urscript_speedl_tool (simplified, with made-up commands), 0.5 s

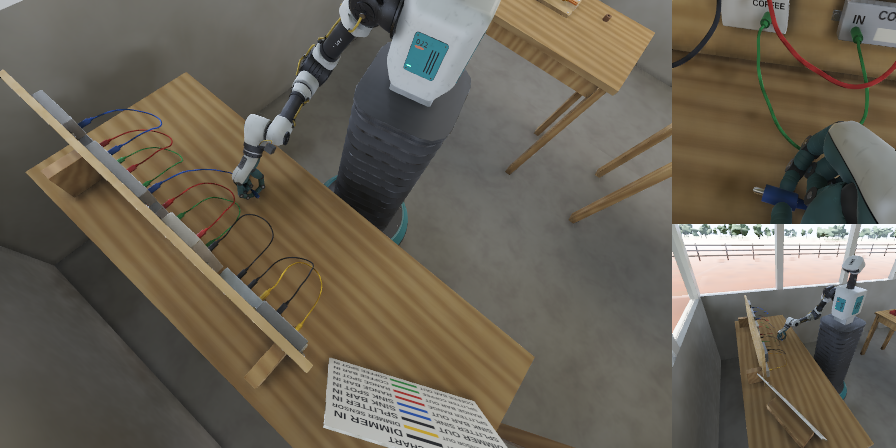R -167 985 499, 31 87 -39, -79 1 -62, 2, tips 17 34 106, 19 58 108, 6 45 63, -10 43 57, -22 42 51. Base. Camera 1009, 10 92 38, 99 -11 0

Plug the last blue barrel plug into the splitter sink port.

speedl(in_tool([0.032, -0.001, -0.039, -0.04, -0.01, 0.16]), a=5)
rq_move(255)
set_thumb([0.000, 0.000, 0.000])
set_index([0.000, 0.000, 0.000])
set_middle([0.000, 0.000, 0.000])
set_ring([0.000, 0.000, 0.000])
set_little([0.000, 0.000, 0.000])
set_base([0.000, 0.000, 0.000])
